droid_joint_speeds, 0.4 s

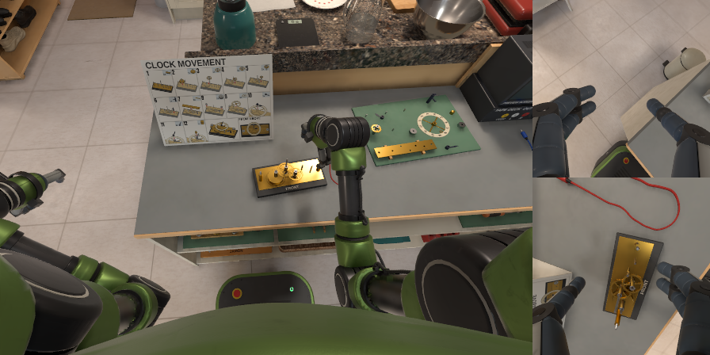R joints -2 -1 124 13 -77 159, 519 -183 145, 15 -2 -99, -90 -41 -13, 95, tips 0 -57 146, 12 55 147, -12 54 146. L joints 59 3 132 49 -106 91, 388 536 235, 39 38 -84, 70 -71 0, 67, tips 0 43 145, 12 -41 147, -12 -41 147. Torso joints 637. Base. Camera 94 -3 823, 44 -3 -90, -7 -100 0

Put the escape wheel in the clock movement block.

[0.50, 0.09, -0.37, 0.25, 0.47, -0.35, 0.52, 0.000, 0.034, -0.019, 0.000, -0.037, -0.029, 0.000, -0.036, -0.030, 0.00, 0.00, 0.00, 0.00, 0.00, 0.00, 0.47, 0.000, 0.000, 0.000, 0.000, 0.000, 0.000, 0.000, 0.000, 0.000, 0.000, 0.000, 0.000, 0.000]
